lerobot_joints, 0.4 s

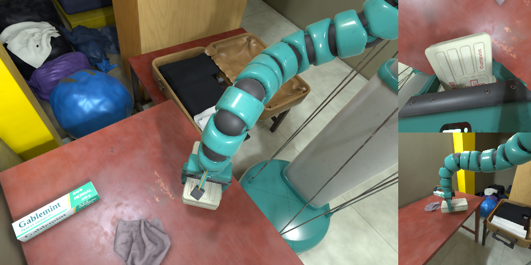R joints -28 4 26 20 50 -32 -23, 574 -176 814, 0 1 -100, 70 -72 0, 102. Torso joints 839. Camera 812 -13 1480, -41 -39 -82, -81 58 13
{"j1.pos": -28.1, "j2.pos": 4.4, "j3.pos": 25.7, "j4.pos": 20.2, "j5.pos": 50.3, "j6.pos": -32.4, "j7.pos": -23.2, "grip.pos": 92, "t1.pos": 839.3}

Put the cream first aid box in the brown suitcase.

{"j1.pos": -22.2, "j2.pos": 2.8, "j3.pos": 26.5, "j4.pos": 22.6, "j5.pos": 53.2, "j6.pos": -32.8, "j7.pos": -19.9, "grip.pos": 80, "t1.pos": 839.4}
